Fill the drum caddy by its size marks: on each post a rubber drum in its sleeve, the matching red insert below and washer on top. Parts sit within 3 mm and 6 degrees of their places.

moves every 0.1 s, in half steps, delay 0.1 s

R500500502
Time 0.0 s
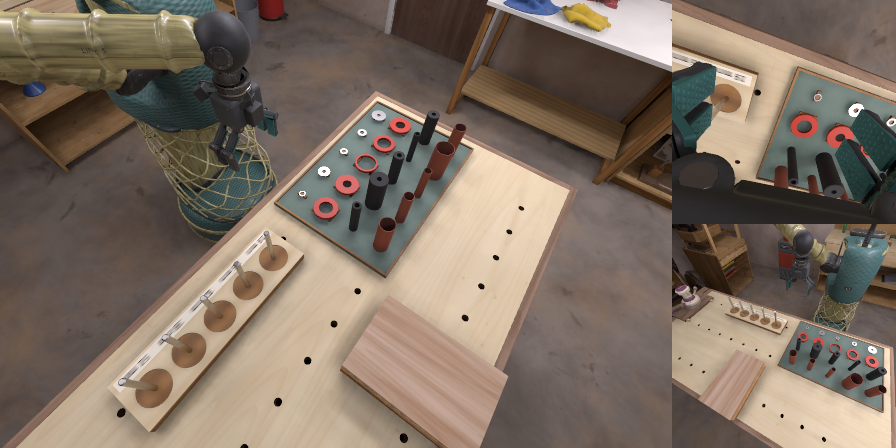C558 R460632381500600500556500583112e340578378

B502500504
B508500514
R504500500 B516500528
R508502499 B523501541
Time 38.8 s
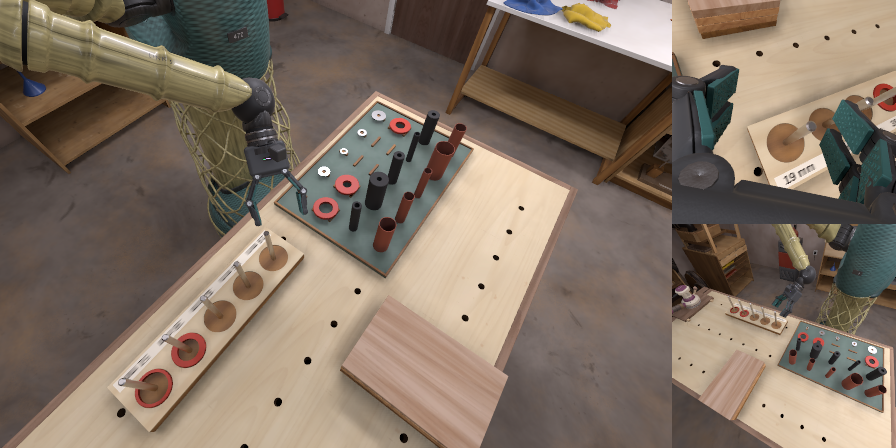C558 R480647350522568430405500470086e369543358

R563518582e609498506
R561528578e607508507
R558540574e610518508
R553556567e607532507
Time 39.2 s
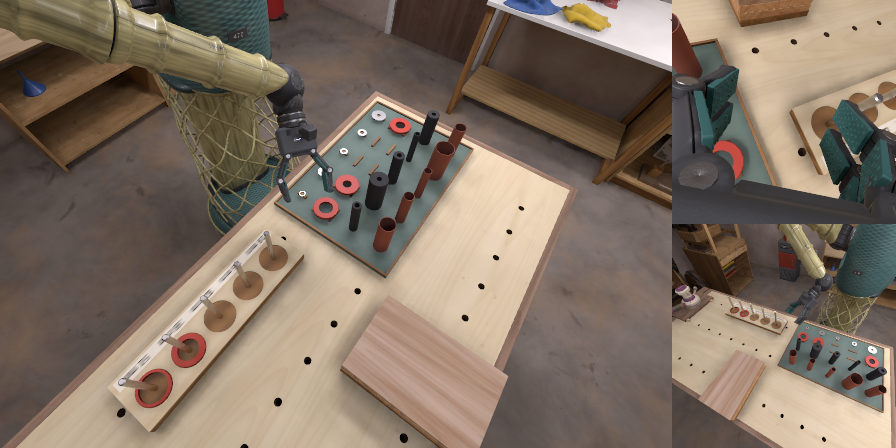C558 R493653368522568430405500470086e393543359

R544572556e601546503
R533580543e584556499
R519584528e564558495
R509568513e542548496
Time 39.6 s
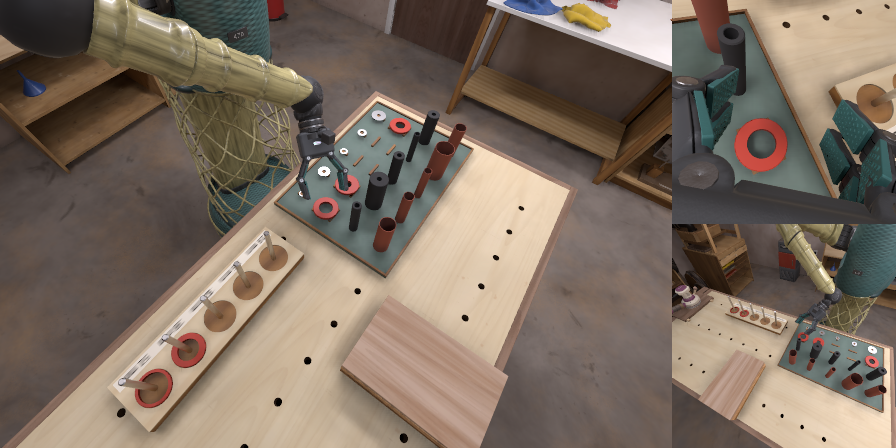C558 R502669379522568430405500470086e416552360

R503546506e524536495
R500524502
hold
hold
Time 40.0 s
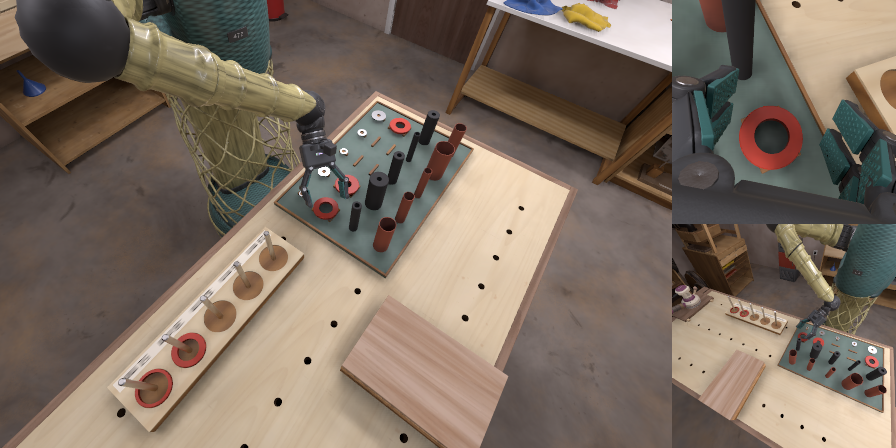C558 R503678380522568430405500470086e422560360

R500500500
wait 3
R500500500
hold
hold
R500508500
R500516500
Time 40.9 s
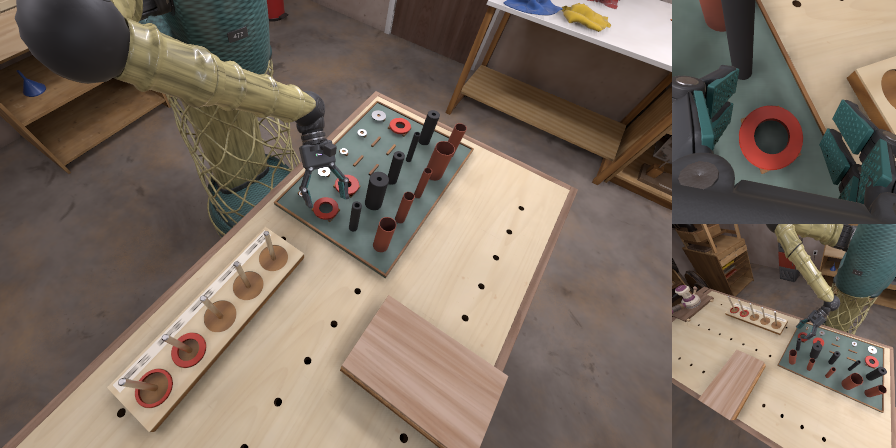C558 R503678380522568430405500470086e422561360

R502524502
R502530502
R500526502e508520495
R500516500e499516494
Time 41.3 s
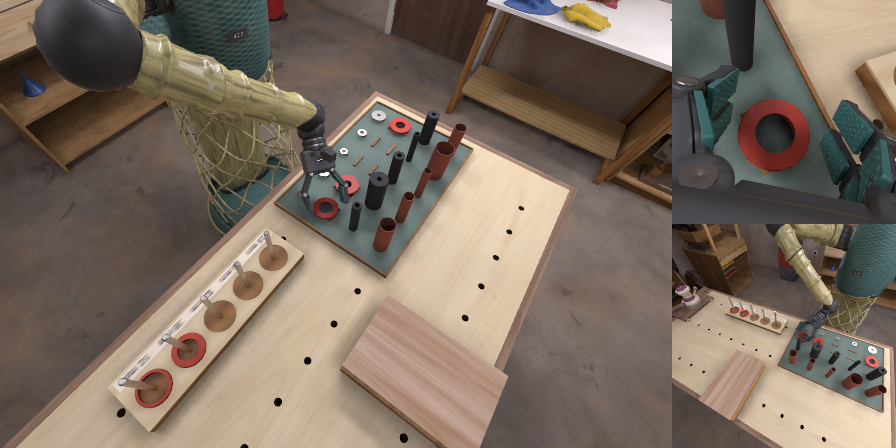C558 R503684380522568430405500470086e425564360

R500506500
hold
R502498502500498500460
R502500502502498500460
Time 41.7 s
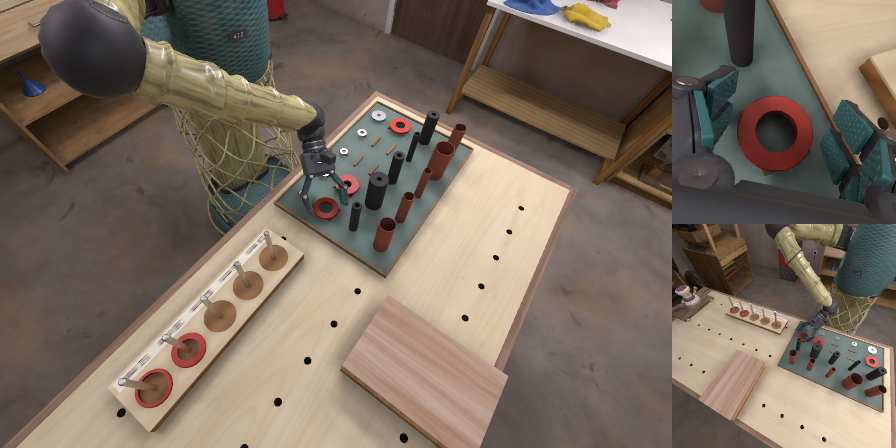C558 R503685380522568430405500470086e425566359

R500500500502500500460
R498500500500500500460
R500500500500500500490
R500494500500500500490
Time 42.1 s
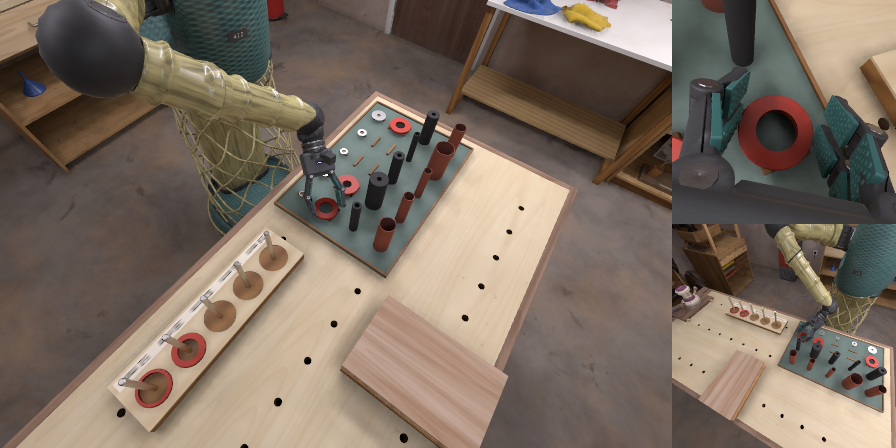C558 R503685380523568430405501469069e425566359

R500486500500500500490
R500474502
R500468502e490480503
R500472502e488482501
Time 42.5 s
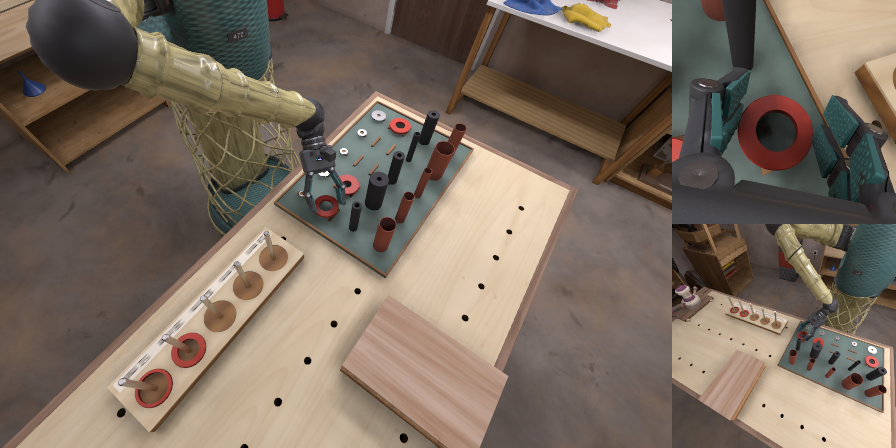C558 R503681380523568431405501469069e424563359

R500482500e494488503
R500490498e496494502
hold
hold
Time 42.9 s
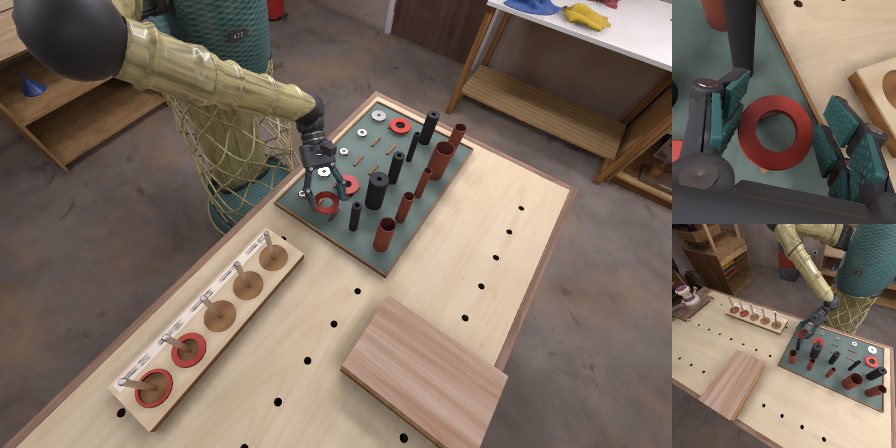C558 R503678380523568431405501469069e422560360

hold
R500488500
R500470500
R495444494e470462503
R486424485e450450503
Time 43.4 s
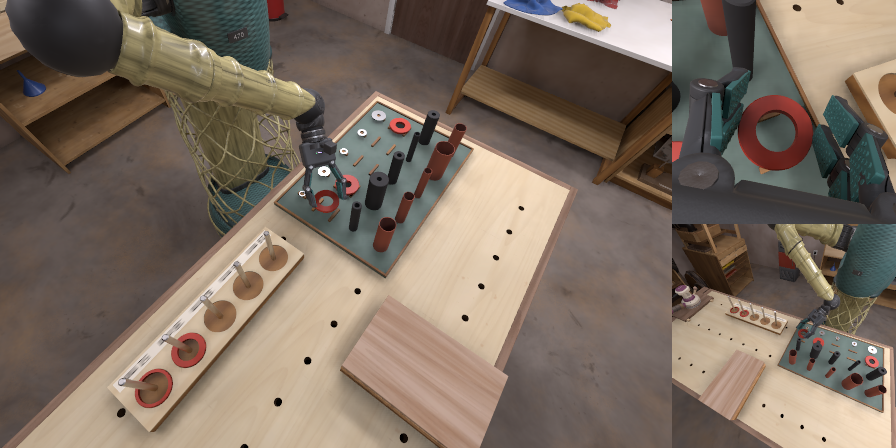C558 R503675379523568430405501469069e421557360

R475414471e424442500
R463416456e410444502
R453428441e397456497
R446442429e389472494
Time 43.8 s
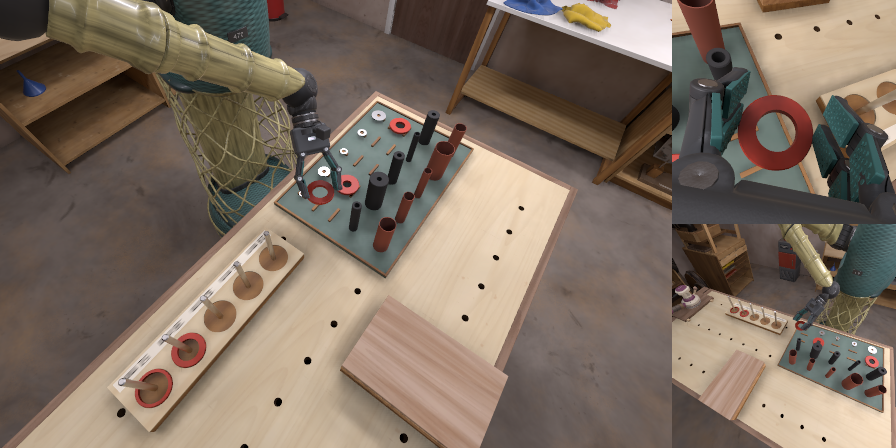C558 R498657373523568431405501469069e405545360

R441458422e387484494
R437468418e385494496
R435478420e389504496
R433482419e389510500
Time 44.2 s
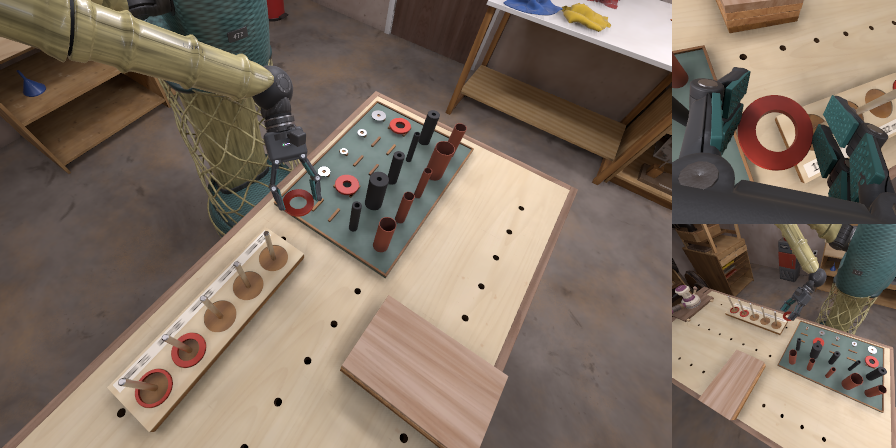C558 R485647356523568431405501469069e379541359

R433484417e394514503
R435486416e398518507
R435486416e400520509
R435486418e407522512
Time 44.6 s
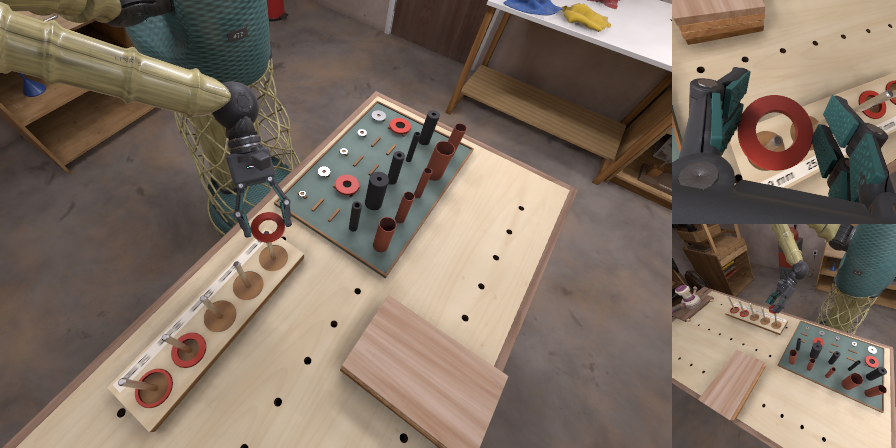C558 R470643338523568431405501469069e354544359

R435486418e411522516
R435486418e413526517
R435486418e422528518
R437492422e431526517
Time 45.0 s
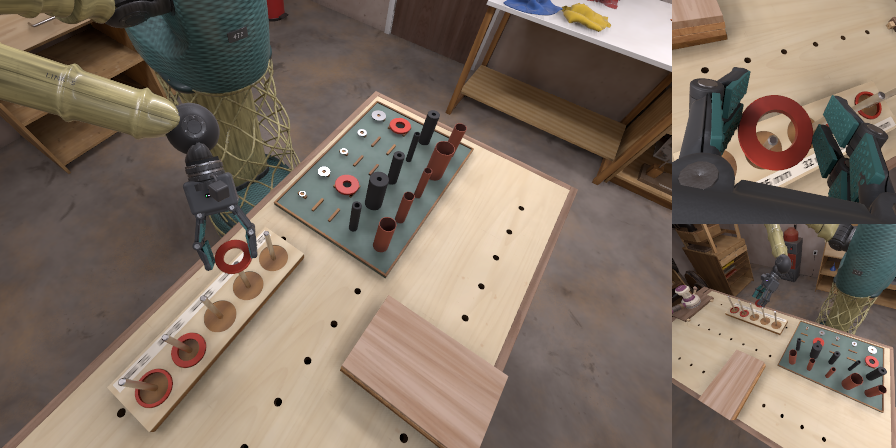C558 R455641319523568431405501469069e334550363

R449520433e452534507
R462554450e475540495
R477580474e498540484
R493590495e516538478
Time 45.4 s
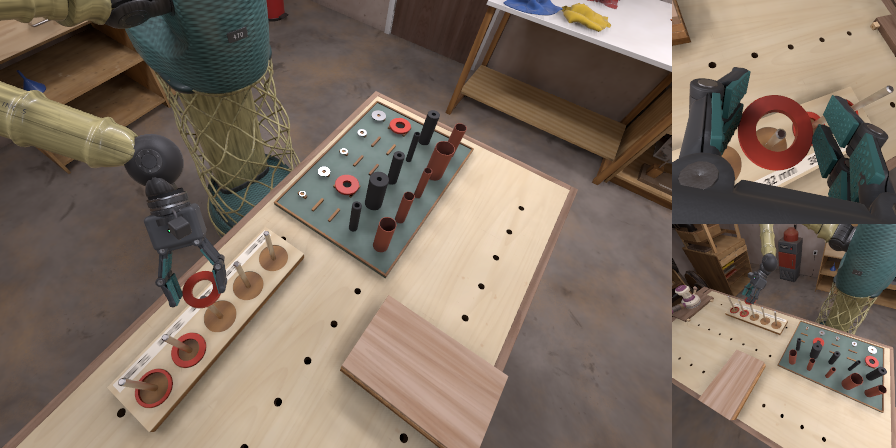C558 R444645304523568431405501469069e323557364

R500596504e526538475
R500594504e527540475
R500584504e526538477
R502570504e524530481
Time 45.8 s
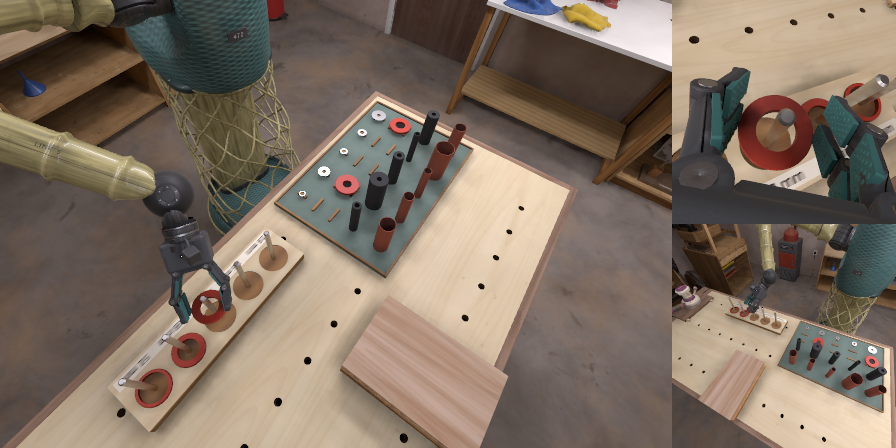C558 R442666303522568430405500470069e328565359

R502548504e519522488
R502528504
R500514502
R500506502
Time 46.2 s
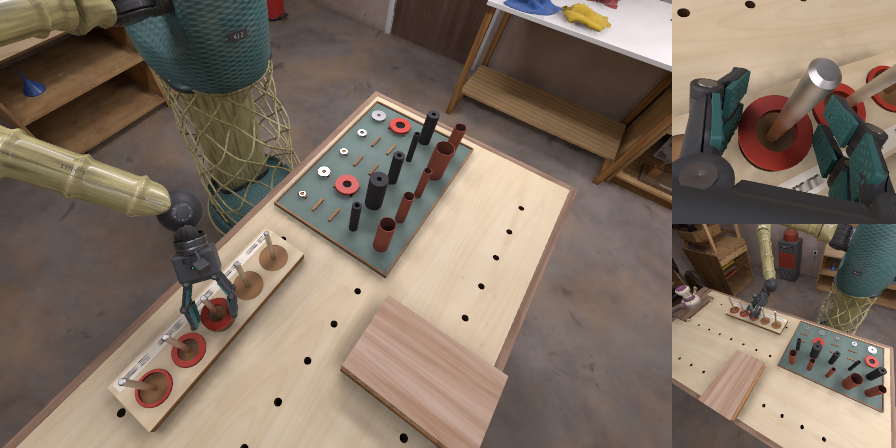C558 R443678303523568430405501469069e332570356

R500502502
hold
hold
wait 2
R500506500
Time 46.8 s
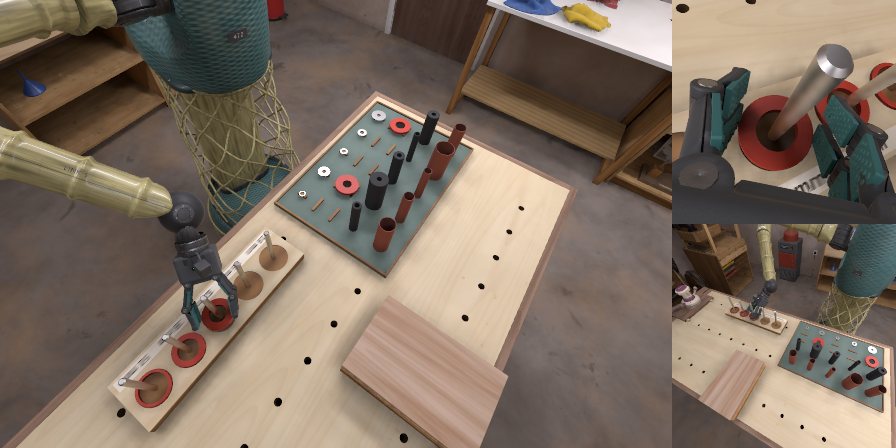C558 R443679303523568431405501469069e332571356

R500512502
R502514502
R502512502
R500510502
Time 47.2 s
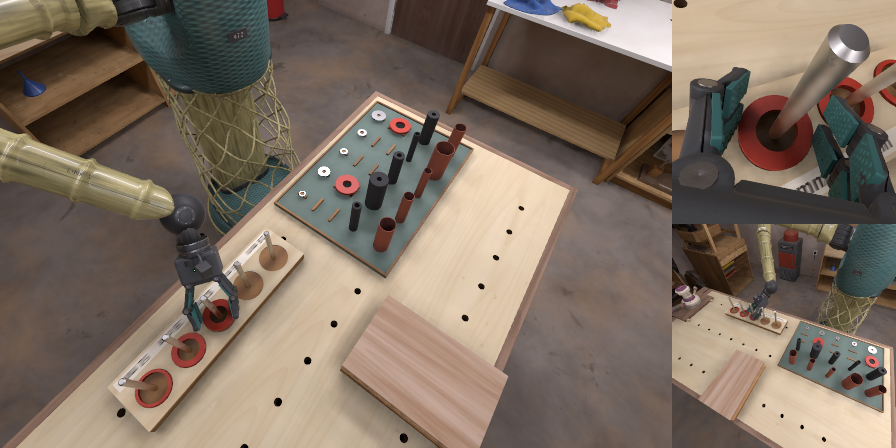C558 R443681303523568431405501469069e333572355

R500508500
hold
hold
R500500502498500500510
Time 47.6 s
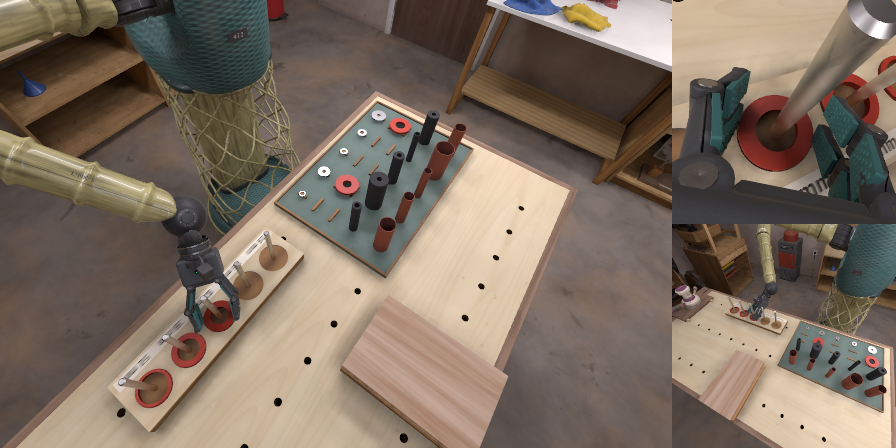C558 R443683303523568430405500469069e334572355

R500500502498500498508
hold
R502500500500500500500
R502498500
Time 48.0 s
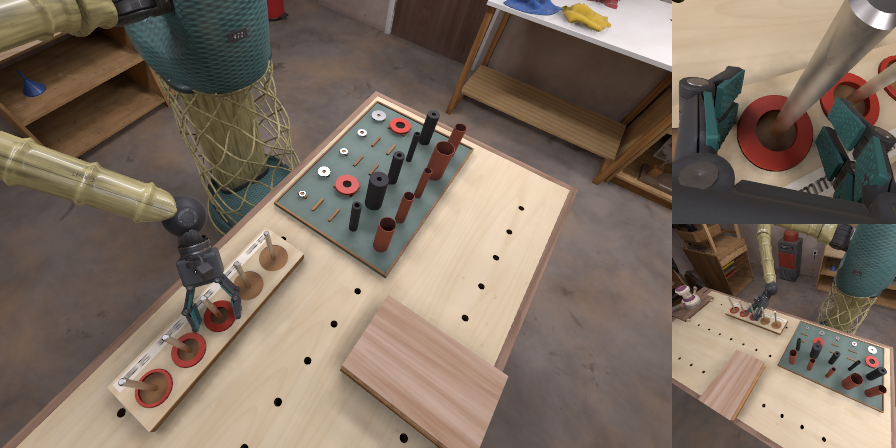C558 R443683303523567430405501469078e333573355

R500486502
R500468502
R500440502e477476514
R500418502e470470519
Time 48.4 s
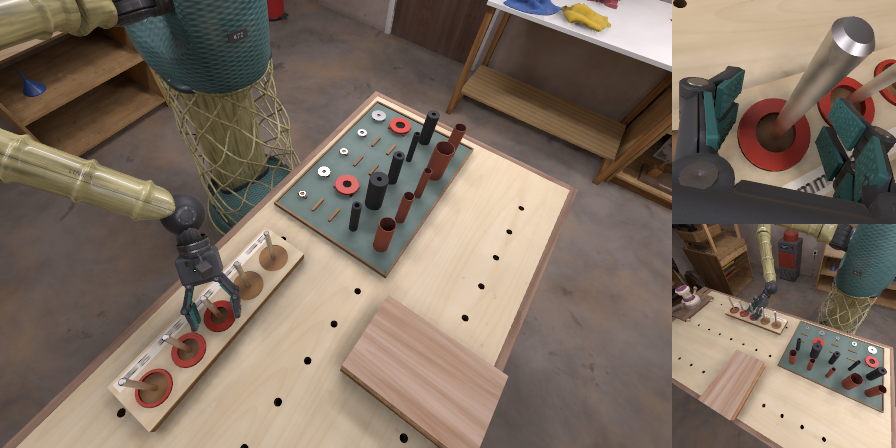C558 R443680303523567430405501469078e333571355

R502400502e469456525
R502392500e471454527
R504390502e469460527
R509394507500498500500
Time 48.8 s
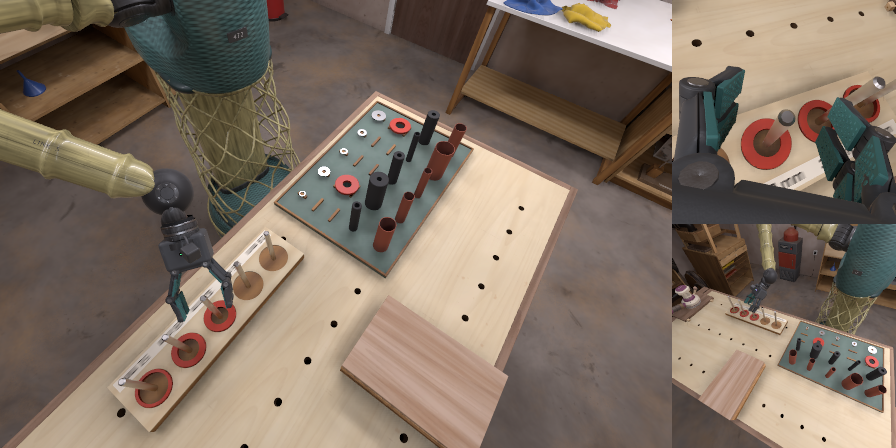C558 R443659303523567430405501469078e325563361

R525412531500492500500
R542436558500490502508
R556474574500490502500e536470496
R567502581500490500500e553482484
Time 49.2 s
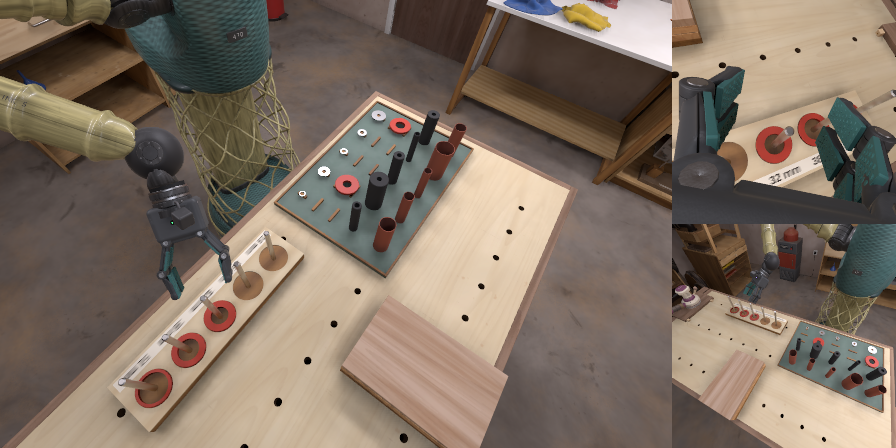C558 R448640310526568431406501465082e323553365

R567520585500490500500e566482481
R567524585500490500500e574482480
R568522587500490500500e578484482
R568520587500490500500e585484483
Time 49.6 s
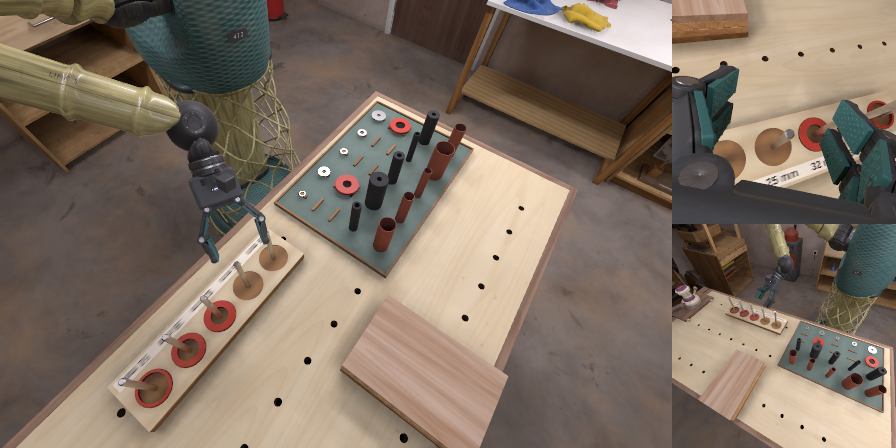C558 R462643328531568433409500458086e337549361

R568522587502490500500e589486484
R568522587502490500500e593490486
R566522588500490500500e595496488
R565520586500490500500e598498492
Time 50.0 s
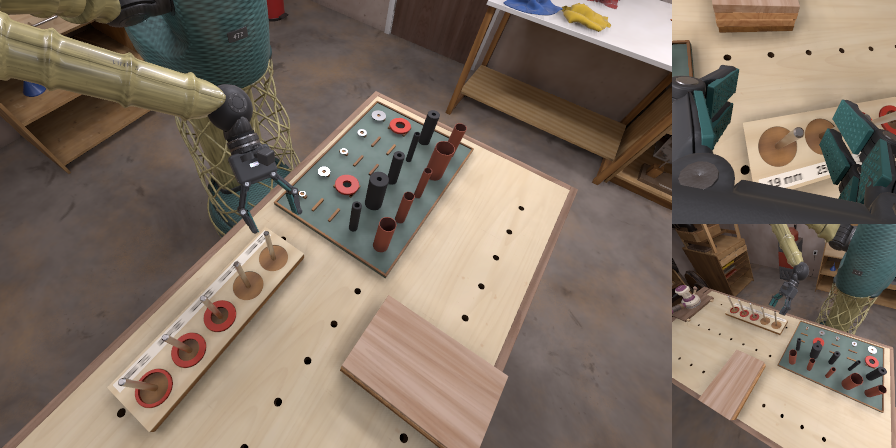C558 R477648348536568436413500451086e358546358

R565522586500490500500e600500493
R565522586500490500500e602502497
R565522586502492500500e605504503
R567522585502490500500e608506509
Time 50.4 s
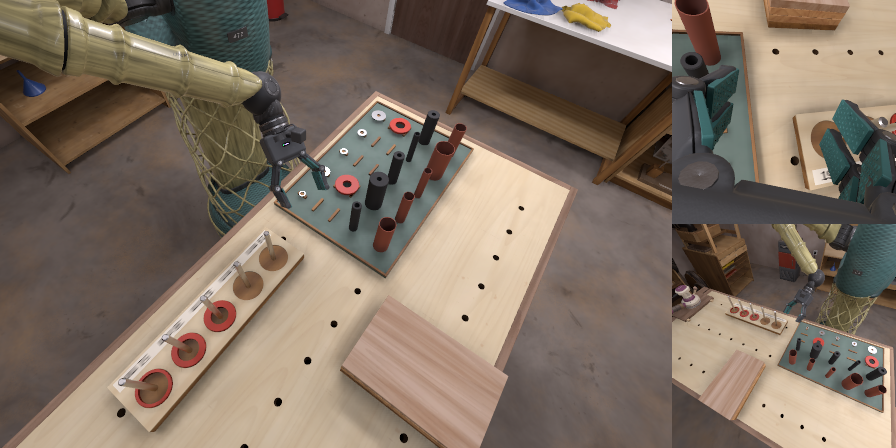C558 R491653367540568438416500445086e381546357

R567520585500490500500e606510511
R565520586500490498500e604512515
R563522586500490498500e603514519
R563520586500490500500e601516523
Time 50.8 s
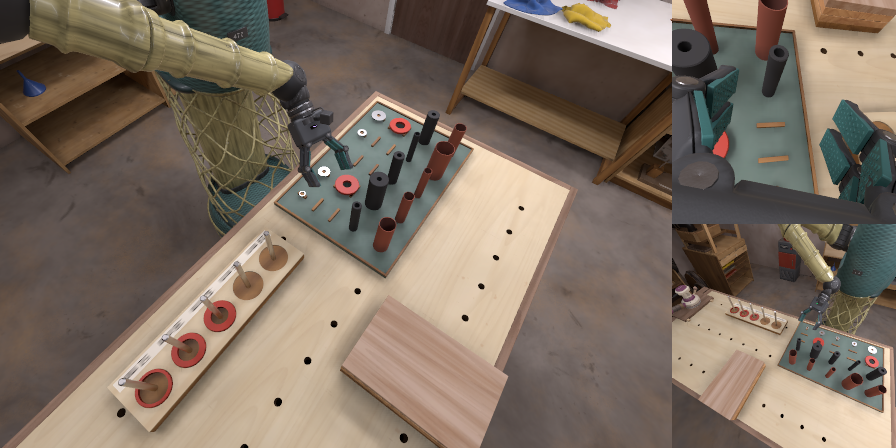C558 R506658386544568441420500440086e405547359

R565522586500490500500e601520527
R567522585500490500500e598520532
R566522588500490500500e596524536
R563520586500490500500e591522539
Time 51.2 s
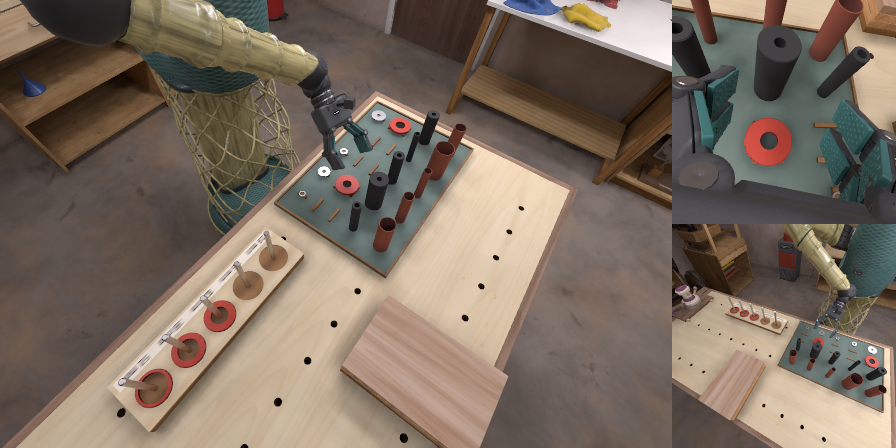C558 R521662405548568444425500434086e428552366

R563520586502490500500e587522543
R565522586502490500500e585524547
R565522586500490498500e584528549
R563520586500490498500e580530554
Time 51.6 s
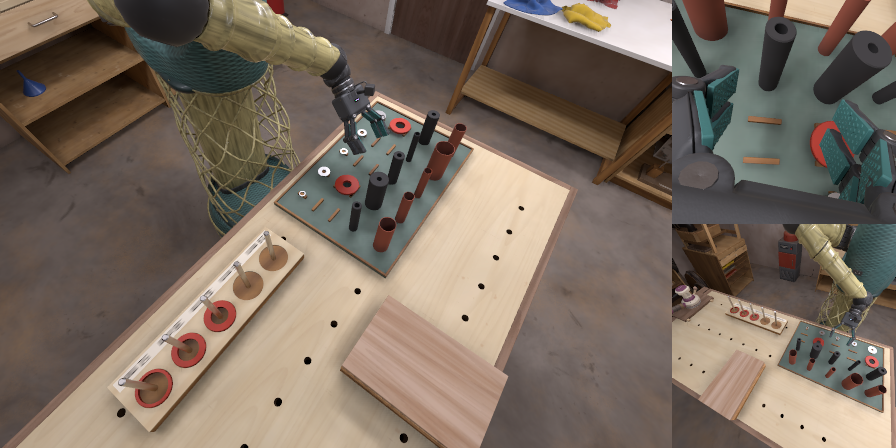C558 R536667424552568448429500429086e449557376

R563520586500490500500e576530556
R565520586500490500500e570530555
R565522586500490500500e568532557
R565522586502490498500e565532559
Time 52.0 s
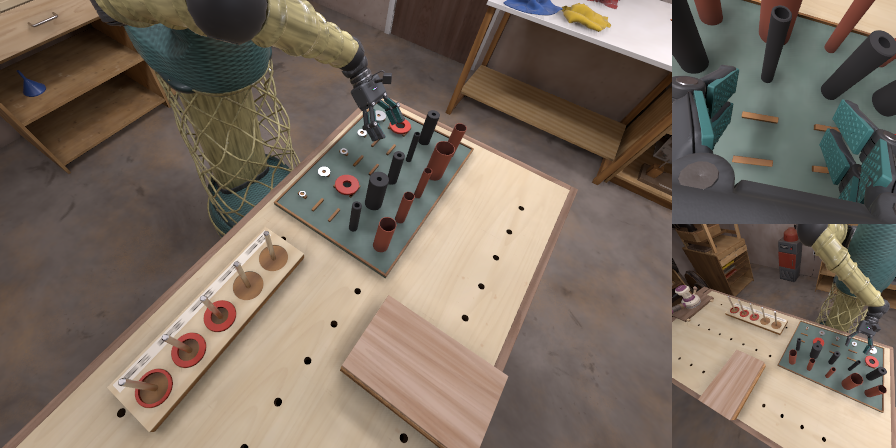C558 R550672443555568452434499425086e466563388

R561518580502492498500e556528556
R552516569500492500500e548528553
R538512550500494500500e532520537
R522508532500496498500e518512520
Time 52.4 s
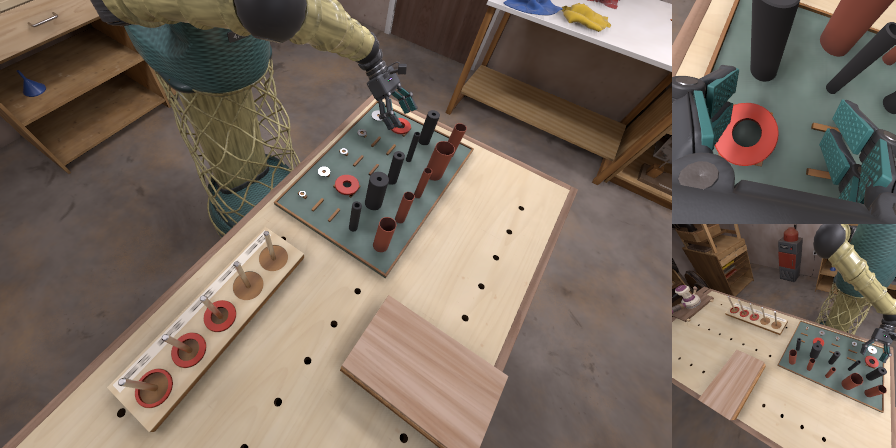C558 R563677461558568455439499421086e479570401

R509502513
R502500502500498500500
hold
hold
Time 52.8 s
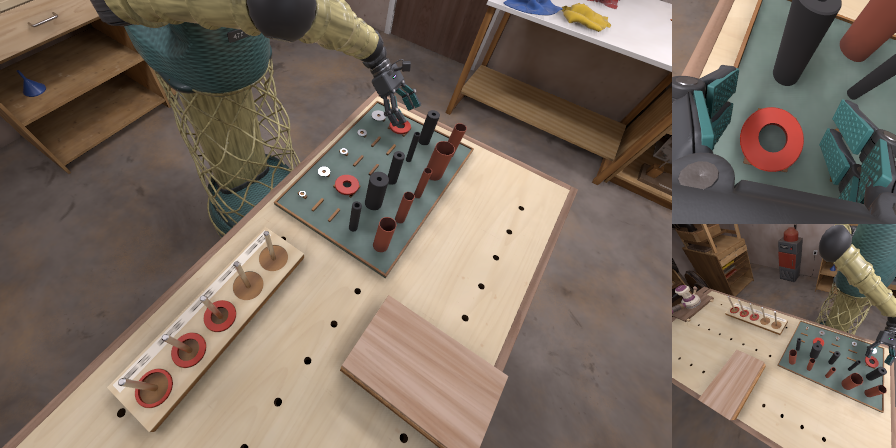C558 R567678465559568456440500420086e482571405

hold
hold
R498500500
R498500498
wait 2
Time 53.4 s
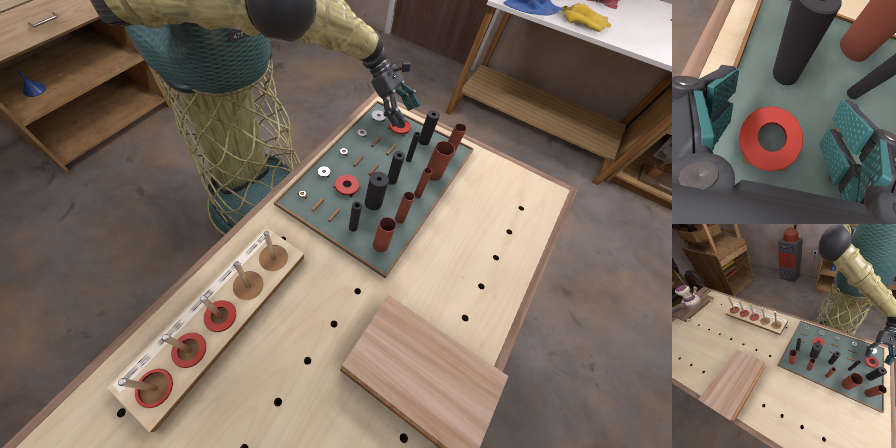C558 R566678465559568456441500419086e482571404

hold
R500506500
R498516500502500500500
R498526502
R500530502e508526503
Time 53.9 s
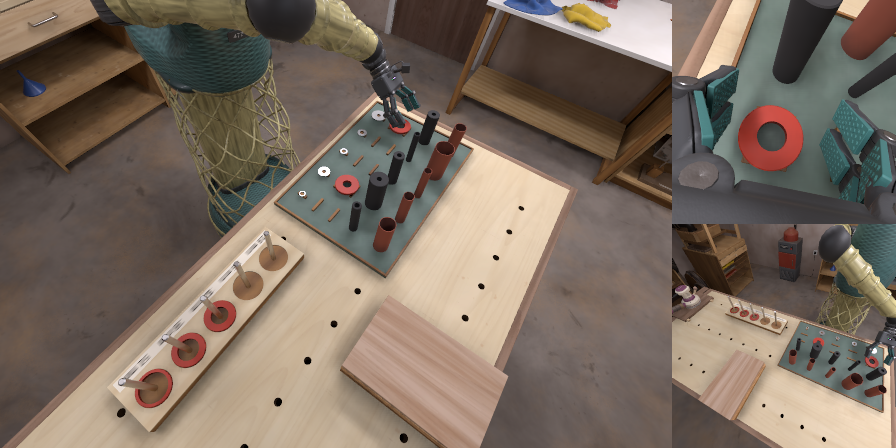C558 R566679465559568457441500419086e482572404

R500526502
R498518502
R500508500
R500502500
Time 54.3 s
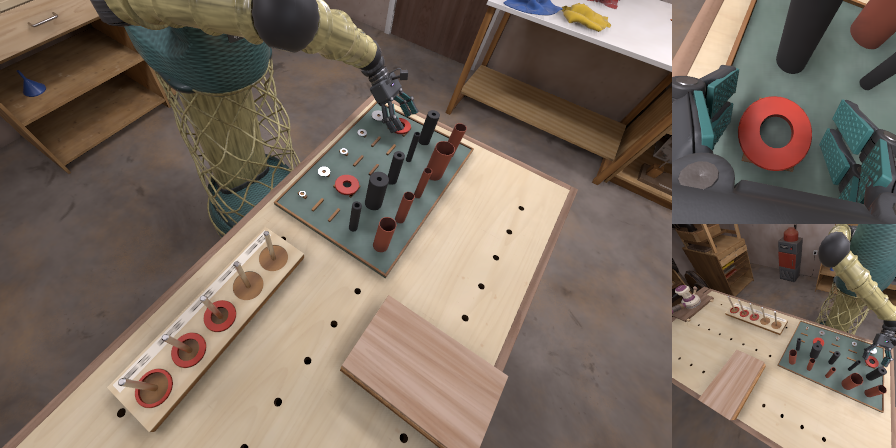C558 R566685465559568457441500419086e483576405

hold
R500500500500500500460
R500500500500500500460
R500498500500500500460
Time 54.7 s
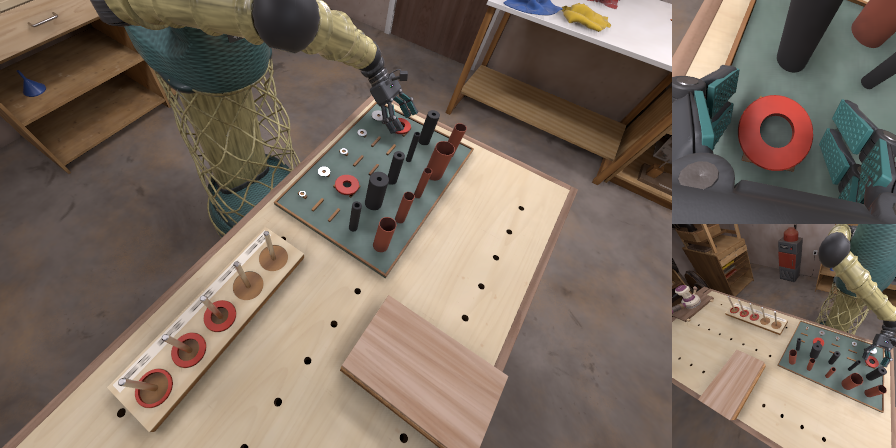C558 R566685465559568457441500419080e483576405

R500498500500500500460
R500498500500500500490
R500494500500500500490
R500486500500500500490
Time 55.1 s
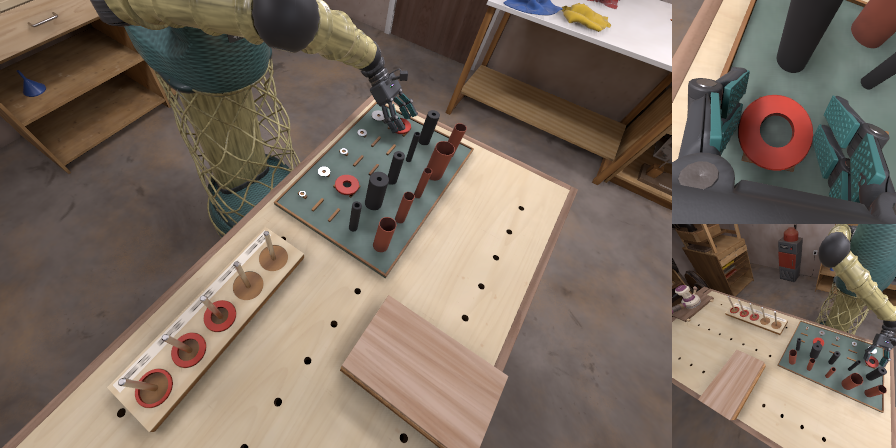C558 R566685465559568457441500419071e483576405

R500474500e494484497
R498468502e491484493
R498472502
R500482500
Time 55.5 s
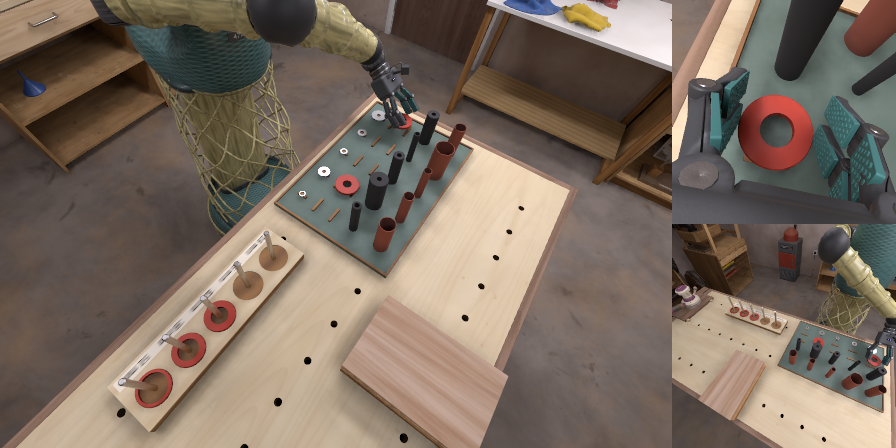C558 R566679465559568457441500419071e482573404

hold
R500498500
hold
hold
R493496491
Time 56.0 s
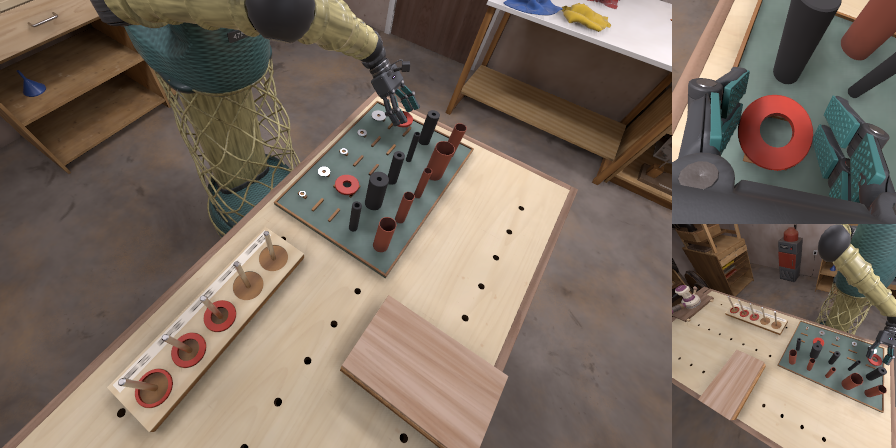C558 R566678465559568457441500419071e482571404

R484492478
R467488457e468484461
R453484441e454480449
R444480426e439470438
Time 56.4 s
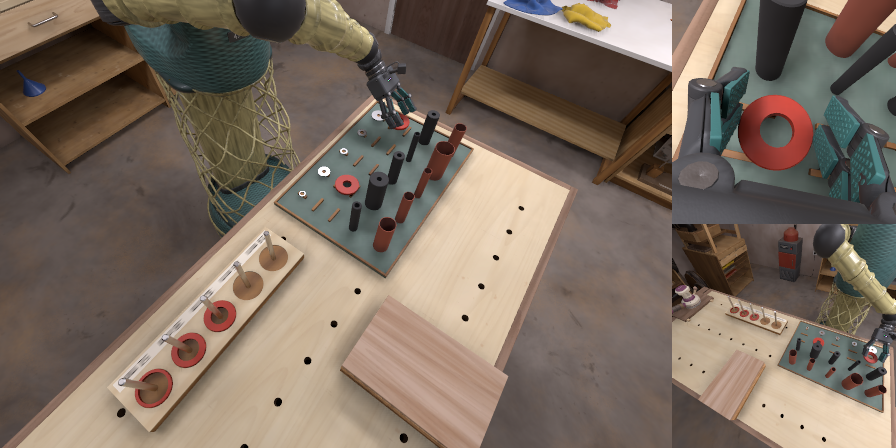C558 R561676458559568457441500419071e478569400

R439476418e431466437
R437476418e425466436
R437478418e421468438
R439478418e420470444
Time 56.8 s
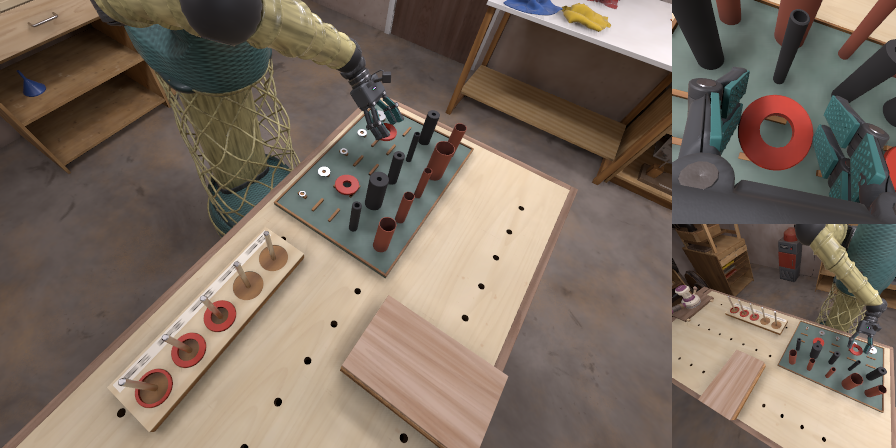C558 R547671441559568457441501419071e462562385

R439476418e414468445
R437476418e408470447
R437478416e402470450
R437476418e399474455
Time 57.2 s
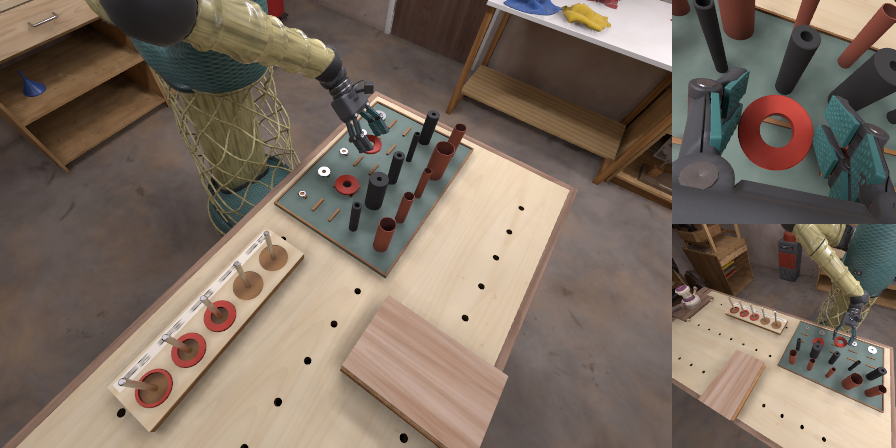C558 R533666422559568457441501419071e443555372

R439476418e397476459
R439476420e396476465
R437478418e390478470
R437478418e387480474
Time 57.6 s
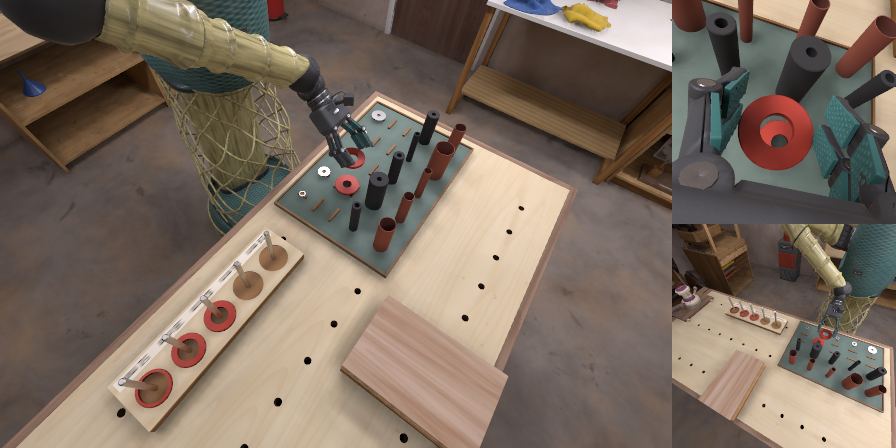C558 R520660404559568457441501419071e419550363

R437476418e385482480
R439476418e384484484
R439476420e384488490
R437476420e385490496
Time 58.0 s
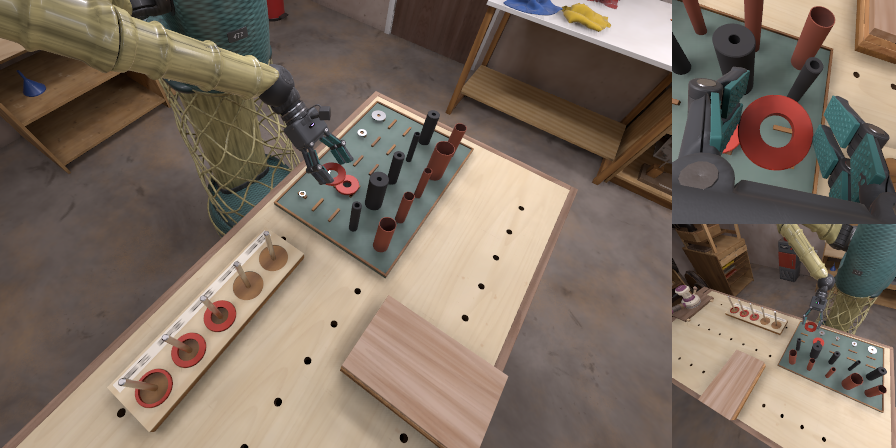C558 R506656386559568457441501419071e393546358

R437476418498500500500e384490502
R439476418e388492508
R439476418e391494512
R439476420e397494517
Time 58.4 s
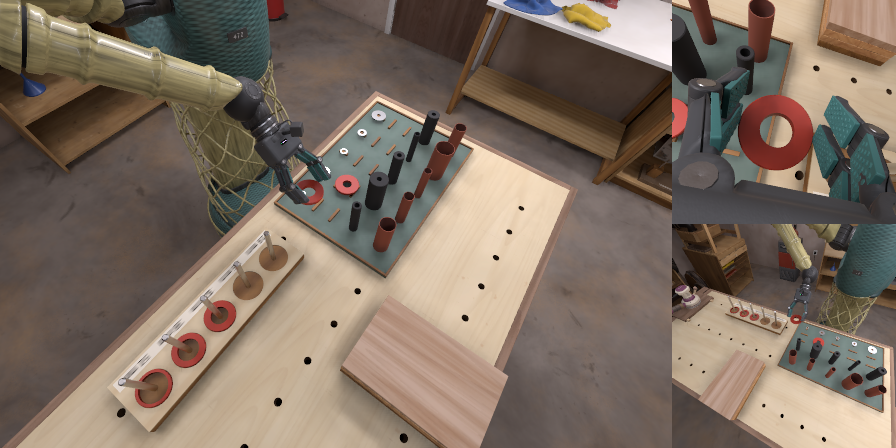C558 R492650367560568457441500419071e367544358

R439476420e402494521
R439476418e408494526
R439476418e415492529
R439476420e425490530
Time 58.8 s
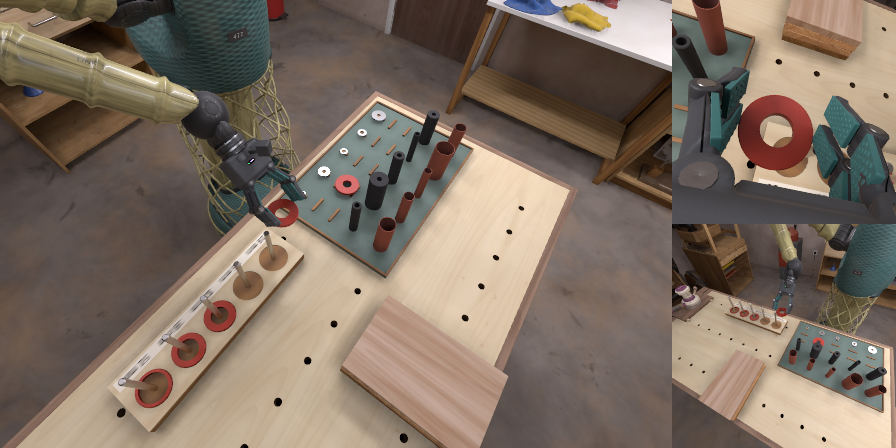C558 R478645349560568457441500419071e344543362

R439476420
R439478420
R441486422
R453518437
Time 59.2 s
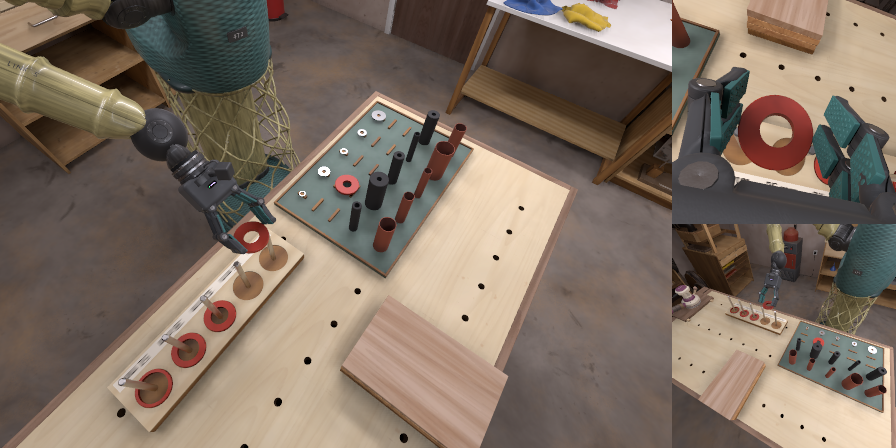C558 R464640331560567457441500419071e329540369

R465554453
R481580474
R493592491
R500592502e490598463
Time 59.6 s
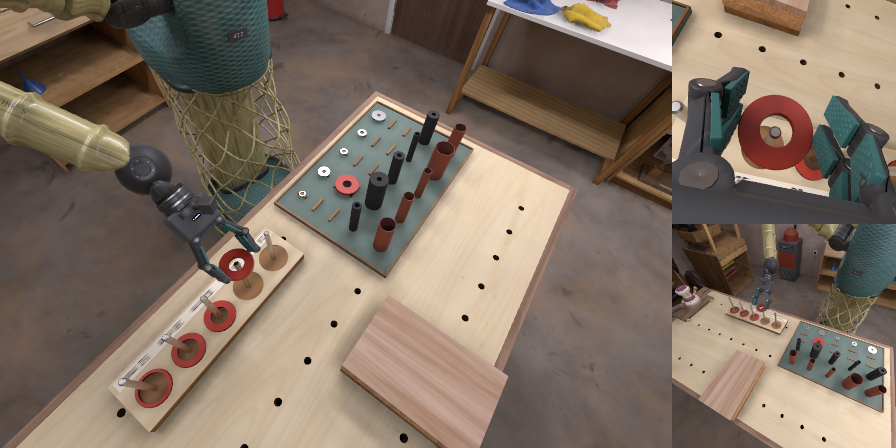C558 R457653322559568457441500419071e324547368

R501590506e494594466
R500580504
R502568504
R502548504
